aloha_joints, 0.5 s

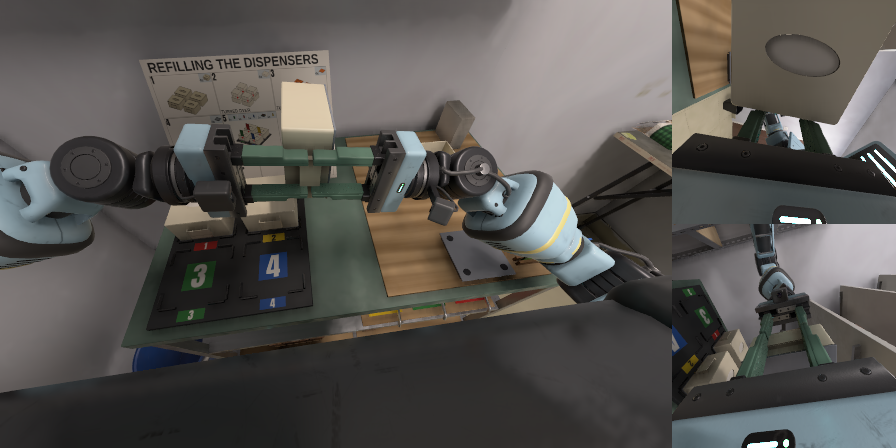R joints 66 42 -42 124 -55 33 -144, 411 -21 1093, 1 99 12, 0 -12 99, 47. L joints 105 52 -80 125 142 -21 33, 410 8 1097, 0 -99 -12, 0 -12 99, 47. Torso joints 407. Base. Head -8 55. Camera 185 -10 1301, 57 -8 -82, -14 -99 0
[1.835, 0.912, -1.392, 2.183, 2.476, -0.374, 0.567, 0.42, 1.146, 0.736, -0.730, 2.168, -0.958, 0.581, -2.507, 0.42, 0.407, 0.000, 0.000, 0.000, -0.138, 0.958]

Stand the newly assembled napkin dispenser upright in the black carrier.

[1.835, 0.912, -1.393, 2.182, 2.476, -0.375, 0.569, 0.27, 1.148, 0.734, -0.728, 2.167, -0.952, 0.588, -2.508, 0.58, 0.407, 0.000, 0.000, 0.000, -0.137, 0.958]
